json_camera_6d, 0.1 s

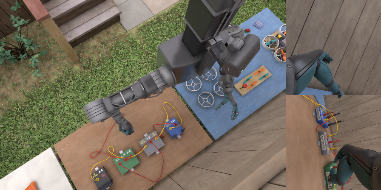R -116 262 1425, -10 82 56, 91 30 -28, 10, tips 18 29 106, 17 65 108, 6 44 74, -10 40 66. L 525 118 1351, -47 87 17, -71 -49 51, 96, tips 15 12 123, 21 -106 124, 4 -106 125, -13 -107 122. Base. Camera 1530, -2 -28 -96
{"right": {"position": [-0.116, 0.262, 1.425], "rotation": [0.402, -0.480, 0.780, 0.910, 0.300, -0.285], "gripper": 0.010, "thumb": [0.018, 0.029, 0.106], "index": [0.017, 0.065, 0.108], "middle": [0.006, 0.044, 0.074], "ring": [-0.010, 0.040, 0.066]}, "left": {"position": [0.525, 0.118, 1.351], "rotation": [-0.524, -0.121, -0.843, -0.709, -0.487, 0.511], "gripper": 0.096, "thumb": [0.015, 0.012, 0.123], "index": [0.021, -0.106, 0.124], "middle": [0.004, -0.106, 0.125], "ring": [-0.013, -0.107, 0.122]}, "base": [0.000, 0.000, 0.000]}

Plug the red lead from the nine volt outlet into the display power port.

{"right": {"position": [-0.133, 0.233, 1.432], "rotation": [0.484, -0.632, 0.606, 0.875, 0.341, -0.344], "gripper": 0.010, "thumb": [0.018, 0.028, 0.106], "index": [0.017, 0.065, 0.108], "middle": [0.006, 0.044, 0.074], "ring": [-0.010, 0.040, 0.067]}, "left": {"position": [0.525, 0.118, 1.351], "rotation": [-0.524, -0.121, -0.843, -0.709, -0.486, 0.511], "gripper": 0.096, "thumb": [0.015, 0.012, 0.123], "index": [0.021, -0.106, 0.124], "middle": [0.004, -0.106, 0.125], "ring": [-0.013, -0.107, 0.122]}, "base": [0.000, 0.000, 0.000]}
